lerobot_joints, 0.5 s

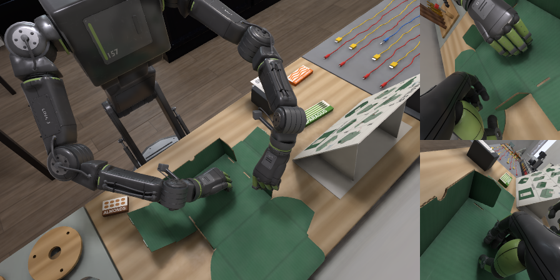R joints 47 18 -63 65 93 -58 -68, 480 6 20, -1 17 -99, -4 98 17, 19, tips 16 30 124, 21 64 126, 4 64 125, -12 65 122, -28 67 109. L joints 63 22 -65 57 79 -67 -64, 599 130 89, 16 21 -96, -7 98 20, 15, tips 17 -26 106, 17 -68 107, 6 -43 74, -10 -40 66, -21 -39 60. Torso joints 452. Base. Camera 819 -171 807, -52 28 -81, 60 80 -10
{"right_j1.pos": 47.3, "right_j2.pos": 18.4, "right_j3.pos": -63.1, "right_j4.pos": 65.3, "right_j5.pos": 92.8, "right_j6.pos": -57.8, "right_j7.pos": -68.2, "right_grip.pos": 20, "right_thumb_x.pos": 16.1, "right_thumb_y.pos": 30.1, "right_thumb_z.pos": 124.1, "right_index_x.pos": 20.9, "right_index_y.pos": 64.4, "right_index_z.pos": 125.6, "right_middle_x.pos": 3.9, "right_middle_y.pos": 64.2, "right_middle_z.pos": 125.1, "right_ring_x.pos": -12.2, "right_ring_y.pos": 64.7, "right_ring_z.pos": 121.8, "right_little_x.pos": -27.6, "right_little_y.pos": 67.4, "right_little_z.pos": 109.5, "left_j1.pos": 63.1, "left_j2.pos": 21.9, "left_j3.pos": -64.6, "left_j4.pos": 56.7, "left_j5.pos": 79.0, "left_j6.pos": -67.0, "left_j7.pos": -64.1, "left_grip.pos": 16, "left_thumb_x.pos": 17.0, "left_thumb_y.pos": -25.7, "left_thumb_z.pos": 106.0, "left_index_x.pos": 17.3, "left_index_y.pos": -68.4, "left_index_z.pos": 107.3, "left_middle_x.pos": 6.2, "left_middle_y.pos": -43.3, "left_middle_z.pos": 74.0, "left_ring_x.pos": -9.9, "left_ring_y.pos": -40.0, "left_ring_z.pos": 66.3, "left_little_x.pos": -21.4, "left_little_y.pos": -39.1, "left_little_z.pos": 59.8, "t1.pos": 452.4, "forward.pos": 0.0, "left.pos": 0.0, "turn_left.pos": 0.0}

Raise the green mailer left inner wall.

{"right_j1.pos": 46.1, "right_j2.pos": 17.8, "right_j3.pos": -62.9, "right_j4.pos": 63.3, "right_j5.pos": 93.4, "right_j6.pos": -57.3, "right_j7.pos": -70.9, "right_grip.pos": 29, "right_thumb_x.pos": 11.2, "right_thumb_y.pos": 21.3, "right_thumb_z.pos": 125.9, "right_index_x.pos": 20.9, "right_index_y.pos": 64.6, "right_index_z.pos": 125.6, "right_middle_x.pos": 3.9, "right_middle_y.pos": 64.3, "right_middle_z.pos": 125.2, "right_ring_x.pos": -12.3, "right_ring_y.pos": 65.0, "right_ring_z.pos": 121.9, "right_little_x.pos": -27.5, "right_little_y.pos": 67.2, "right_little_z.pos": 109.5, "left_j1.pos": 55.9, "left_j2.pos": 35.7, "left_j3.pos": -57.0, "left_j4.pos": 67.6, "left_j5.pos": 95.1, "left_j6.pos": -68.3, "left_j7.pos": -66.5, "left_grip.pos": 30, "left_thumb_x.pos": 15.0, "left_thumb_y.pos": -16.7, "left_thumb_z.pos": 107.0, "left_index_x.pos": 15.3, "left_index_y.pos": -78.4, "left_index_z.pos": 107.3, "left_middle_x.pos": 6.1, "left_middle_y.pos": -43.1, "left_middle_z.pos": 74.0, "left_ring_x.pos": -9.9, "left_ring_y.pos": -40.0, "left_ring_z.pos": 65.8, "left_little_x.pos": -20.8, "left_little_y.pos": -39.1, "left_little_z.pos": 59.8, "t1.pos": 451.7, "forward.pos": 0.0, "left.pos": 0.0, "turn_left.pos": 0.0}
